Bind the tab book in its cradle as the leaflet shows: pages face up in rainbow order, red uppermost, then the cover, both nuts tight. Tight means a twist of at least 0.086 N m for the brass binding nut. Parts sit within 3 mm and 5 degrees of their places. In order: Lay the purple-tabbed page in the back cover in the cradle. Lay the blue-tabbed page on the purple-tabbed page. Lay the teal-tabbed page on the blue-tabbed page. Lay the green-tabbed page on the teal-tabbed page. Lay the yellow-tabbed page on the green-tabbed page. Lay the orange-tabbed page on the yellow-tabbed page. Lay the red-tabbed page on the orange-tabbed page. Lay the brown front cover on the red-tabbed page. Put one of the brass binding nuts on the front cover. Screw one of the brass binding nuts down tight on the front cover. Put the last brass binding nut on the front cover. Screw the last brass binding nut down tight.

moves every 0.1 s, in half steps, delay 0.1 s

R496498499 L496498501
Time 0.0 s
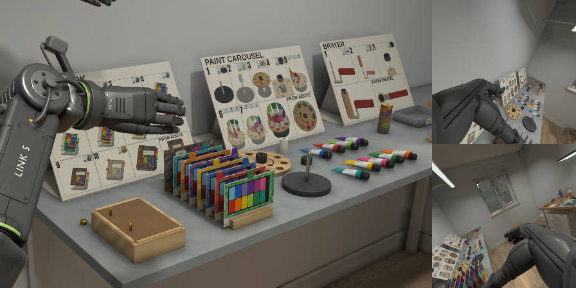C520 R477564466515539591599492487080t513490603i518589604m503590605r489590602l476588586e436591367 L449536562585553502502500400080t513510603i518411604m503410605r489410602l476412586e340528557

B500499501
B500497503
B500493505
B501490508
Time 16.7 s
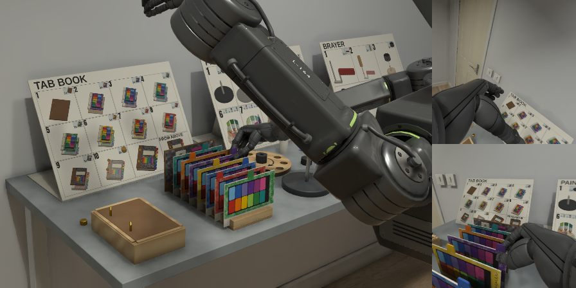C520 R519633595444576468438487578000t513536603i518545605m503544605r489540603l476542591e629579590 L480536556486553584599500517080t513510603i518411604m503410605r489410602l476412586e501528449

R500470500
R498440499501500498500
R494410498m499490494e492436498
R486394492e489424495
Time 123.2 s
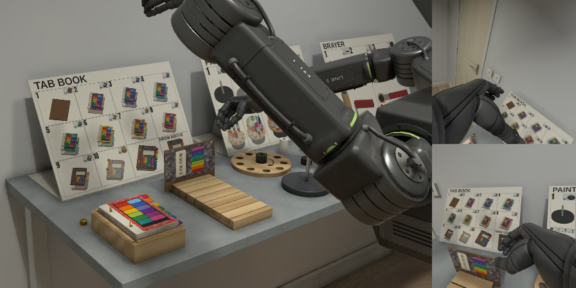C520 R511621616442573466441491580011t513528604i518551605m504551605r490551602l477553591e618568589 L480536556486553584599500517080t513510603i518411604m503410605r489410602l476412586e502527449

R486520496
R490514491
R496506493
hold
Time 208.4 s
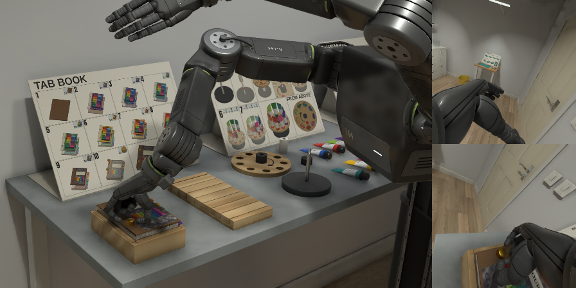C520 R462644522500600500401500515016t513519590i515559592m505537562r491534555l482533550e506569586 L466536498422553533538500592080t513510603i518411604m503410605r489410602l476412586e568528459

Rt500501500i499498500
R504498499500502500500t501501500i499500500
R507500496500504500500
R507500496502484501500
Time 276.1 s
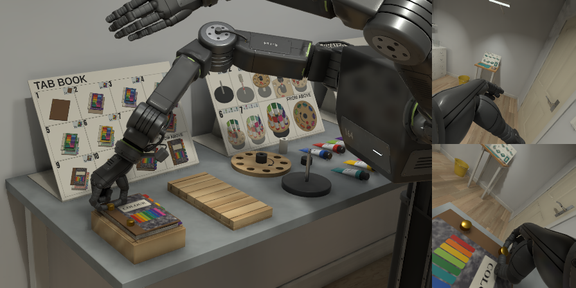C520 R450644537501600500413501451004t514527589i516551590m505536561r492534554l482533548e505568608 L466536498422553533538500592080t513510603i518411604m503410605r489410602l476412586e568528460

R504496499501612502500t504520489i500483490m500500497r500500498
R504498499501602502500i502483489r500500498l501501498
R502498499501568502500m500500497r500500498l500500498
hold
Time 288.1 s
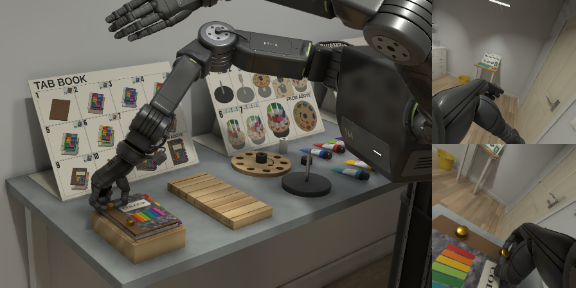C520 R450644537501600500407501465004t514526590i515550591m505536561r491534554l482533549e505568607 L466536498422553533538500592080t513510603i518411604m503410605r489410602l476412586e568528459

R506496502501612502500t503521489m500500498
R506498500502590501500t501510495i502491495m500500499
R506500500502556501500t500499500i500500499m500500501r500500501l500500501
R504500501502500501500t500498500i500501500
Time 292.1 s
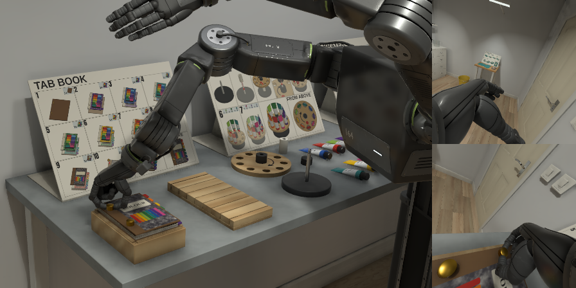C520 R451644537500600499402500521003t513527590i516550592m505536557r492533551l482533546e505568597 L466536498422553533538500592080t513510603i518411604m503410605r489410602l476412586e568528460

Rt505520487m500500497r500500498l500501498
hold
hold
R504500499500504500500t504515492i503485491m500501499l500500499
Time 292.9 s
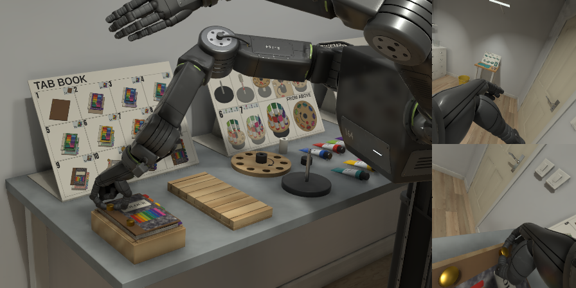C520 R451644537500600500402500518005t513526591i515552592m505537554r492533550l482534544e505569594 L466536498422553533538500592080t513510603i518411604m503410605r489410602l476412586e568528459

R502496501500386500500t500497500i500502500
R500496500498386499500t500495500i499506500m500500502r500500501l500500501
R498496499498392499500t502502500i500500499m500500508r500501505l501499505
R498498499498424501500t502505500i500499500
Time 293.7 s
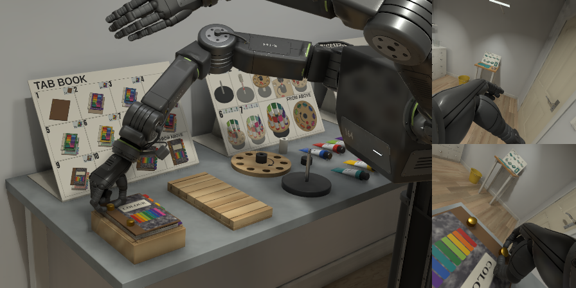C520 R450644537500600500426500432006t515526591i515554592m505537562r492534555l483533550e505570610 L466536498422553533538500592080t513510603i518411604m503410605r489410602l476412586e568528459

R500498500500570500500t502516491i504483490m500500497
R502496499500598500500t502517491i503485491r500500497l500500498
R502496499499608502500t503519490i504483490m500500497l500500498
R504496499501612502500t503519489m500500497r500500498
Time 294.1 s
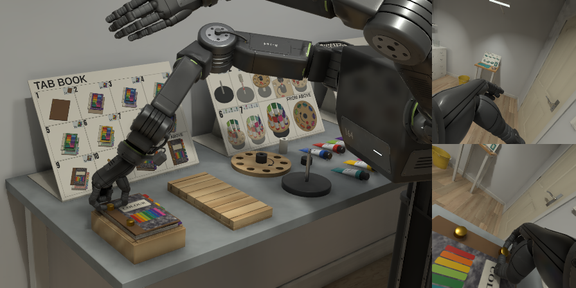C520 R450644537501600500405501468004t515527590i515551591m506537560r492534553l482533548e505569607 L466536498422553533538500592080t513510603i518411604m503410605r489410602l476412586e568527459

R504498499501610502500t502518490i503484491m500500498
R505500497502584501500t501508496i502493496m500500501e502508428
R505500497500546500500t500500499i500500499m500500502r500500501l500500501
R504500499500488500500t501498500i500501500
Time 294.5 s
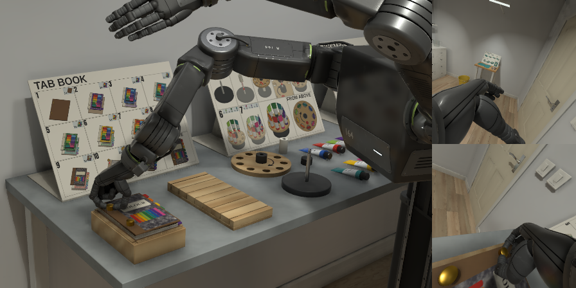C520 R451643537500600500404500526003t514527591i516551591m506537558r492534551l482533546e505570595 L466536498422553533538500592080t513510603i518411604m503410605r489410602l476412586e568527460

R502500501500436500500t500498500i499502500
R501498502500400500500t500497501i499502500
R501496502500388500500t500497500i500503499
R499496502499386502500t500498500
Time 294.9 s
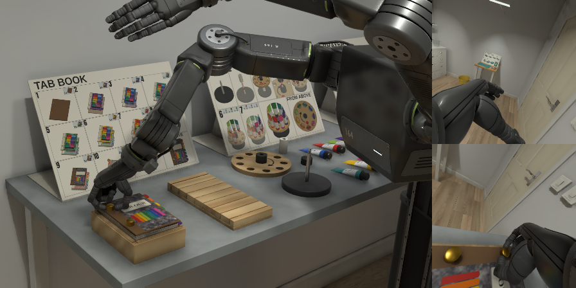C520 R451644537501600500401501489008t514524591i515553591m506537559r492534552l482533547e505569600 L466536498422553533538500592080t513510603i518411604m503410605r489410602l476412586e568527459

R498496499498390501500i500501501m500500503r500500503l500499503
R498496499498416501500t500505500i500496501
R500498500i500496501l500500502
R502498501498484501500i500495500e500500500
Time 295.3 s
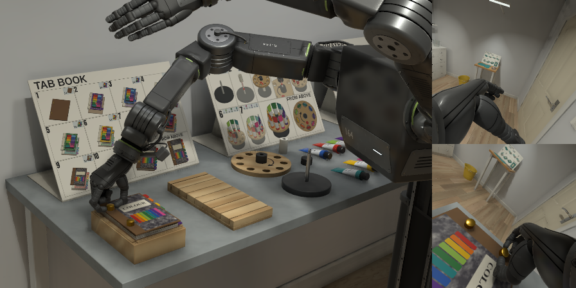C520 R450644537500600501424501435007t514525591i515553592m506537562r492534555l482532550e505570610 L466536498422553533538500592080t513510603i518411604m503410605r489410602l476412586e568527459

R502498501498500501500t500498500i500495500
R502498501500526500500t501502498i501496498
R502498501501562498500t501511494i502489493m500500498r500500498l500500498
R502496501500592500500t503520489i504484488m500500497l501500498
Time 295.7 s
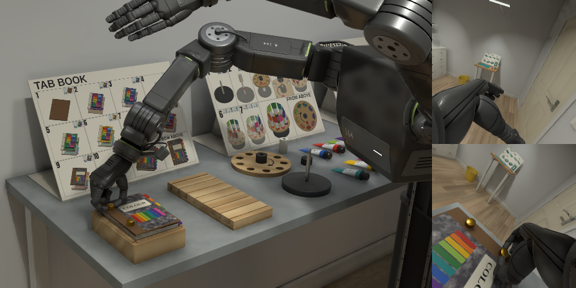C520 R450644537500600500421501439005t514525590i515550592m506537562r492534555l482533550e505569610 L466536498422553533538500592080t513510603i518411604m503410605r489410602l476412586e568527459

R502496501499606502500t503520488i504482487r500500497
R504496499501612502500t503521488i505481487m500500497l501500498
R504498499501612502500t502520489i504481488
R506498500502590501500t501510496i502490495m500500499l500500499
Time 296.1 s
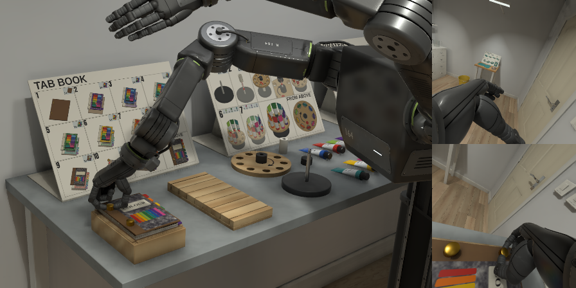C520 R450644537501600500400501498004t515527590i515550592m506537558r492534552l483533547e505567601 L466536498422553533538500592080t513510603i518411604m503410605r489410602l476412586e568527459

R506500500502556501500t500500499i500500499m500500502r500500501l500500501
R506500500500500500500t500499499i500501499m500500502
R504500501500446500500t500498499i499502499
R501498502500406500500t500497500i500502500
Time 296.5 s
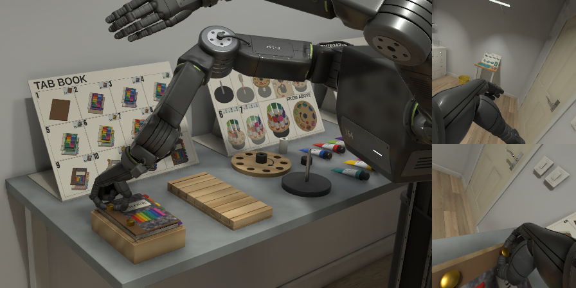C520 R451644537500600500403500523005t514526590i515552592m506537559r492534553l482533548e505568593 L466536498422553533538500592080t513510603i518411604m503410605r489410602l476412586e568527459

R501496502500388500500t500496501i500503500
R500496500499386502500t500497500i500503500
R498496499498392501500t500499500
R498496499498410501500t500505500i500495500m500500503r500500502l500500502
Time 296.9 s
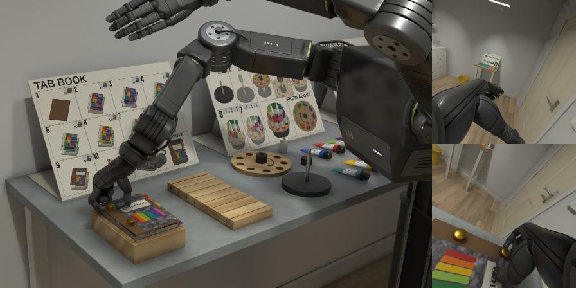C520 R451644537501600501409501458011t514522590i515555591m506537560r492534553l482533548e505568605 L466536498422553533539500592080t513510603i518411604m503410605r489410602l476412586e568527459

R498496499498444501500t500504500i500495500
R500498500498478501500t500504500
Rt500498500i500495500
R502500501498516499500t501504498i501494497m500500499
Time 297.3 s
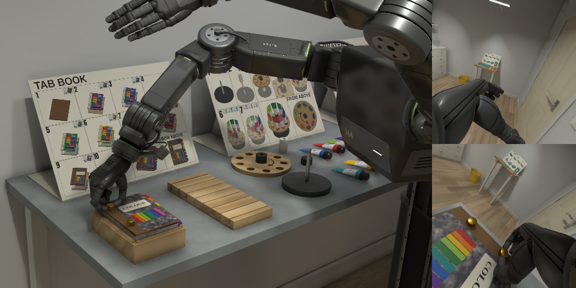C520 R450644537500600500427500432006t514525590i515551592m506537562r492534555l482533550e505570610 L466536498422553533538500592080t513510603i518411604m503410605r489410602l476412586e568527459

R502498501501552498500t502513494i503488492m500500497r499500498l500500498e500498485
R502496501500584500500t503521489i504483487
R504496499499604502500m500500497r500500497
R504496499499610502500t503521488i501481487m500500497l501500498
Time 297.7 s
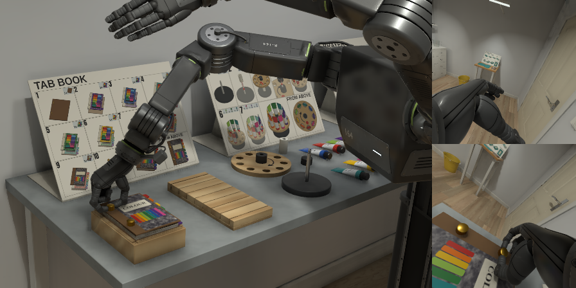C520 R450644537501600500408501460004t514526590i517550591m506537560r491534553l482533548e505569608 L466536498422553533538500592080t513510603i518411604m503410605r489410602l476412586e568528459

R504498499501612502500r500500498
R506498500502600501500t502513494i502487493m500500499l500500499
R506500500502568501500t500502499i501498499m500500501r500500501l500500501
R506500500502520501500t500499500i501501500m500500502
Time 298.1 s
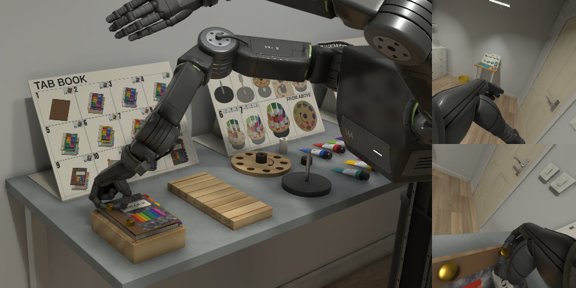C520 R451644537500600500403500523004t514526590i516550592m506537557r492534551l482533547e505570597 L466536498422553533538500592080t513510603i518411604m503410605r489410602l476412586e568528460

R504500499500460500500t500498500i500502499l500500501
R502498501500416500500t500497500i500502499
R501496502500392500500t500496500i500502500
R501496502500386500500i500503500e503498567
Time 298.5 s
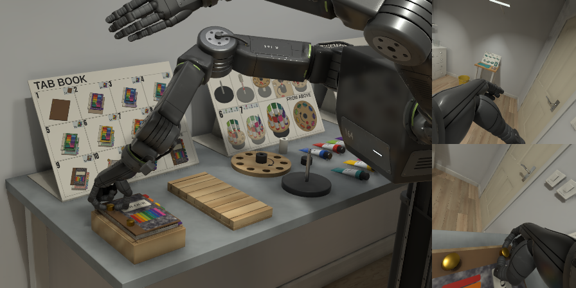C520 R451644537501600500400501498008t514524590i516553591m506537559r492534553l482533548e505570599 L466536498422553533538500592080t513510603i518411604m503410605r489410602l476412586e568528459

R499496502498388501500t500499500
R498496499498400501500t501504500i499496500m499500503r500500503l500500502
R498496499497434503500t501505500
R500498500
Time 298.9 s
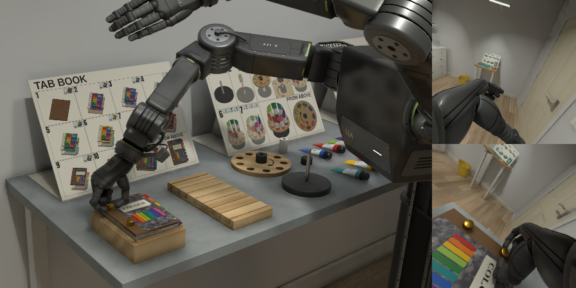C520 R451644537501600501422501438008t514524590i516553592m505536561r492534554l482533549e505570609 L466536498422553533538500592080t513510603i518411604m503410605r489410602l476412586e568528459

R502500501498494499500t500503500i499500500m500500501
R502498501498510499500t500504498i501495497r500500499
R502498501501544498500t501511494i503487492m500500498r500500498l500500498
R500498500500578500500t502518489i504481487m500500497r500500497l501500498
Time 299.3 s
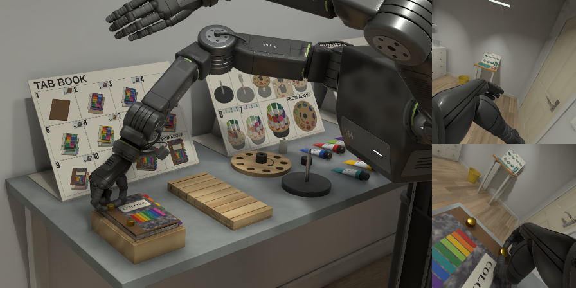C520 R450644537500600500425500433005t515526591i515551592m505536562r492534556l482533550e505571611 L466536498422553533538500592080t513510603i518411604m503410605r489410602l476412586e568528459

R502496499500602500500t502519489i503481487
R504496499499610502500t504520489i501481487m500500497r500500498l501501498
R504498499501612502500r500500498e499500419
R504498499501604502500t505520488m500500497r500500498l500500498
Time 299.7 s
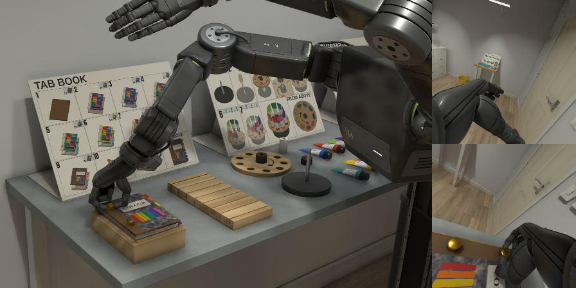C520 R450644537501600499401501490004t513527590i515550592m505536558r492534552l483533547e505568604 L466536498422553533538500592080t513510603i518411604m503410605r489410602l476412586e568528460

R506500500502570501500r500500498l500500498
R504500499502534501500
Rm500500498r500500498l500500498
hold
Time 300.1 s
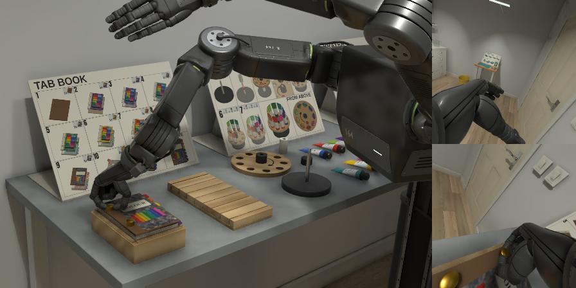C520 R451644537500600500404500528004t514527590i515550592m505536556r492534550l482534545e505569593 L466536498422553533538500592080t513510603i518411604m503410605r489410602l476412586e568527459

Rt503516491i503484490m500500498r500501498l500501498
Rt503511494i503488493m500500498r500501498
Rt503508496i502490495
R504500499500502500500t502504498i499495497r499500500
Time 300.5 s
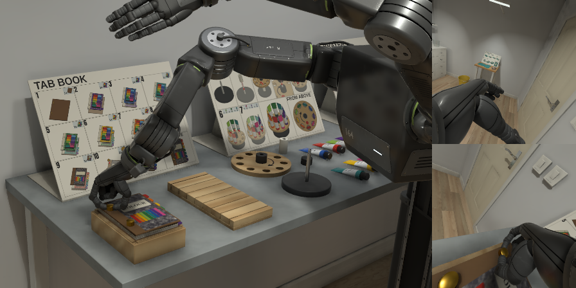C520 R451644537500600500404500529003t513527590i520549592m505537553r492534548l482535543e505569593 L466536498422553533539500592080t513510603i518411604m503410605r489410602l476412586e568527459

R504500499500504500500t501500500i495501500m500500501r500499501l500499501
R504500501500480500500t500499500i498501500
R503498503500440500500t500498500i499502500
R501498502500406500500t500497500i500502500
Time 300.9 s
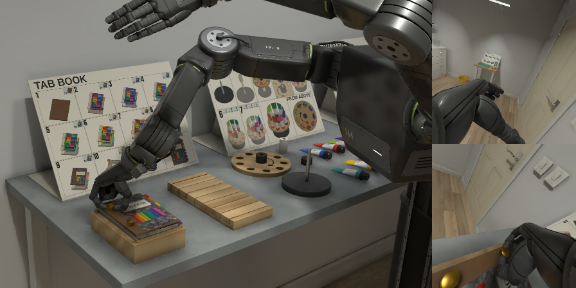C520 R451644537500600500403500523005t514526590i516552592m505537554r492533548l482534544e505569593 L466536498422553533538500592080t513510603i518411604m503410605r489410602l476412586e568527459

R501496502498390499500t499496500i499503500
R499496502498386499500t500497500i499505500m500500504r500500503l500500502
R498496501498388501500i498505500m500500505l500500503
R496496499497408503500t501505500i500495500m500500508r499500506l500499506
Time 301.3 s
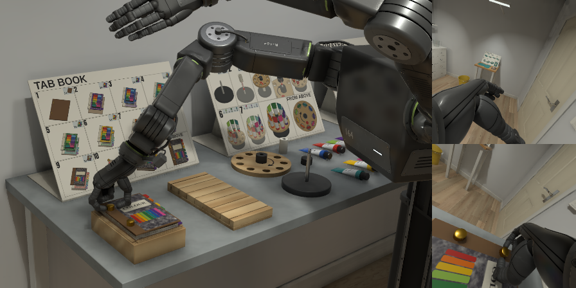C520 R451644537501600501409502458011t513522590i515556592m505536556r492533550l482534545e505568606 L466536498422553533539500592080t513510603i518411604m503410605r489410602l476412586e568527459

R498496499497446503500t501505500i501495500m500500505
R500498500498480501500i501495500
R502498501498498499500t501501500i501494500
R502498501498520499500t500497500
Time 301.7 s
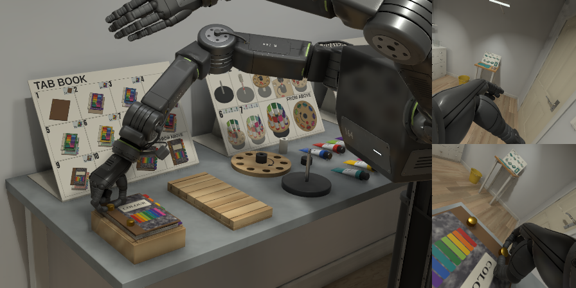C520 R450644537500600500427500432006t514526590i515552592m505536562r491533555l482533550e505570611 L466536498422553533538500592080t513510603i518411604m503410605r489410602l476412586e568527459

R502498501501556498500t500500499i500497498
R502498501500586500500t501510495i502491493m500500498r500501499l501501498e498478454
R504496501501604502500t502518491i503484488m500500497r500500497
R504496501501610502500t503520490i504482487
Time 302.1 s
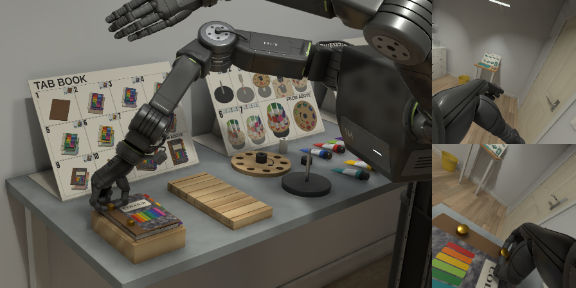C520 R450644537501600500408501461004t514526590i516550591m505536561r491534555l482533549e505568607 L466536498422553533538500592080t513510603i518411604m503410605r489410602l476412586e568527459

R506496502501612502500t503520489i504480486m500500497r500500498l500500498
R506498500501598502500t501512495i501488494m500500499l500500499
R506498500502564501500t500501499i501499499m500500501r500500501l500500501
R506498500502514501500t500499499i501501499
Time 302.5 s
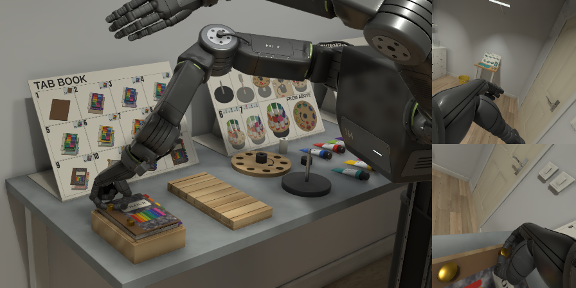C520 R451644537500600500403500523004t515526590i515550592m505536558r491534552l482533547e505568596 L466536498422553533538500592080t513510603i518411604m503410605r489410602l476412586e568527460

R504498501500456500500t500497500i501502499
R502498501500412500500t500496501i500502499
R501496502500390500500t499496500i500502500e501490573
R499496502500386500500t500499500i500503500
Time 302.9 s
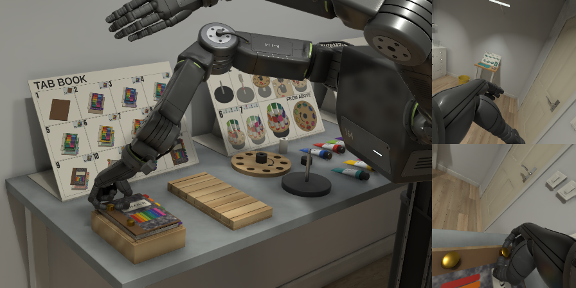C520 R451644537501600500400501496009t515523590i516553591m505536560r491533554l482533549e505567598 L466536498422553533539500592080t513510603i518411604m503410605r489410602l476412586e568527459

R499496502498390501500i500502500
R498496499498402501500t500503500i499497500m500500503r500500502l500499501
R498496499497438503500t500505500i499495500
R500498500498472501500
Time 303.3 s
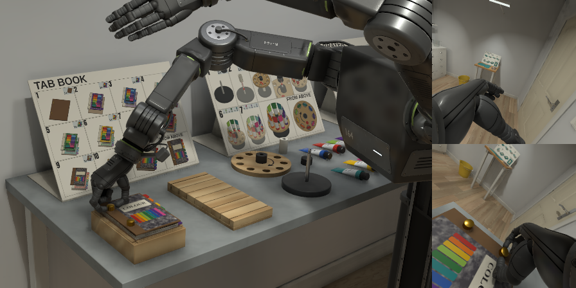C520 R451644537500600501422501437008t514523590i515553591m505536561r491533554l482533549e505568609 L466536498422553533538500592080t513510603i518411604m503410605r489410602l476412586e568528459

R502500501498494499500t500504500
R502500501498510499500t501503499i501496498
R502498501500544500500t501510495i502488493m500500498r500501498l501501499e497504487
R502498501500578500500t502517490i504482488m500500497r500500497l501500498
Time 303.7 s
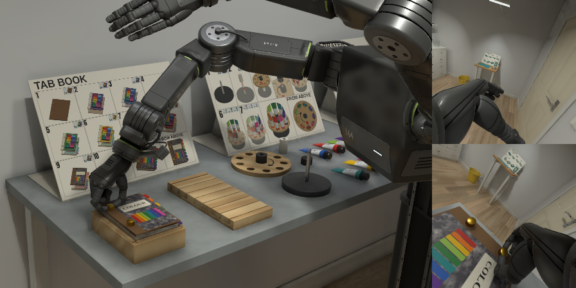C520 R450644537500600500424500435004t514526590i515551591m505536562r491533555l482532550e505569610 L466536498422553533538500592080t513510603i518411604m503410605r489410602l476412586e568527459

R502496501500602500500t502519489i504481487
R504496499499610502500t503520488m500500497r500500498l501500498
R504498499501612502500i505481487m500500497r500500498l501500498
R506498500501604502500t502515492i503485491m500500499
